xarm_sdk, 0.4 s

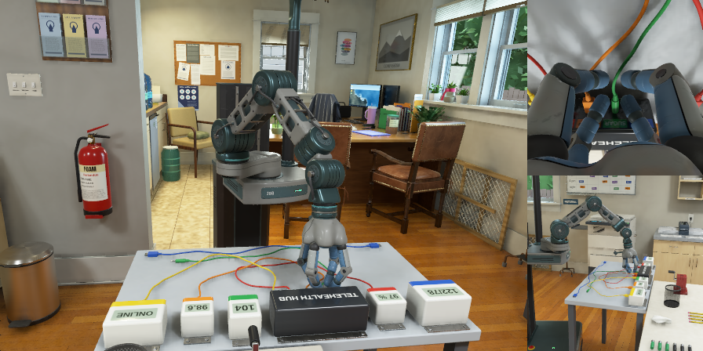R 618 -66 43, 20 -6 -98, 85 50 15, 28, tips 0 -23 157, 23 0 158, 0 24 158, -23 0 158. Base. Camera 1267 -503 509, -89 37 -26, 38 92 3
arm.set_servo_cartesian([617.8, -66.3, 42.5, 171.5, 8.5, 119.3])
arm.set_gripper_position(149)
arm.move_thumb(0.0, -23.4, 157.4)
arm.move_index(23.2, 0.0, 157.6)
arm.move_middle(0.0, 23.6, 157.6)
arm.move_ring(-23.3, 0.0, 157.7)
base.move(0.0, 0.0, 0.0)

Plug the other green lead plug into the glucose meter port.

arm.set_servo_cartesian([590.5, -78.8, 77.9, 167.0, 8.8, 108.8])
arm.move_thumb(0.0, -24.0, 157.5)
arm.move_index(23.5, 0.0, 157.6)
arm.move_middle(0.0, 24.2, 157.1)
arm.move_ring(-22.6, 0.0, 157.8)
base.move(0.1, 0.0, 0.0)
